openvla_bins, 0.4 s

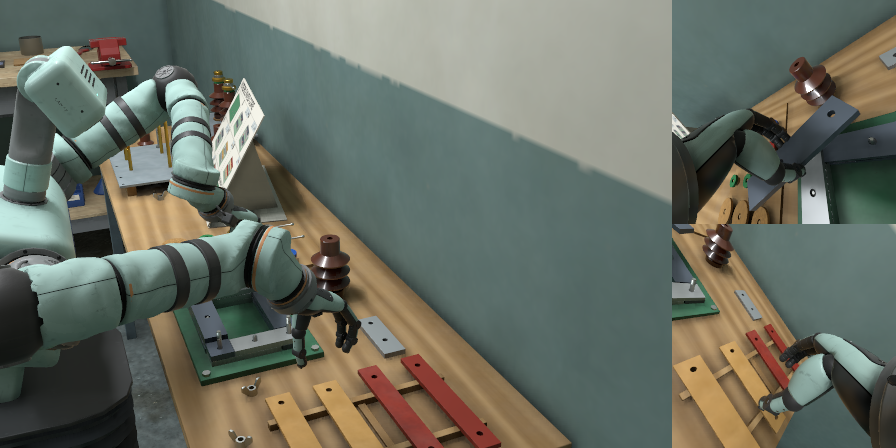R -18 170 968, 1 91 40, 80 -25 55, 54, tips 12 6 105, 18 72 105, 4 72 106. L -166 58 1345, 2 91 42, -59 35 -73, 34, tips 13 -15 104, 18 -61 105, 4 -62 105. Base. Camera 1493, -2 -92 -40

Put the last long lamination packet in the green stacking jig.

128 128 128 128 128 128 171 128 128 128 128 128 128 128 128 128 153 143 92 130 180 150 59 128 128 128 128 128 128 128 128 128 128 128 128
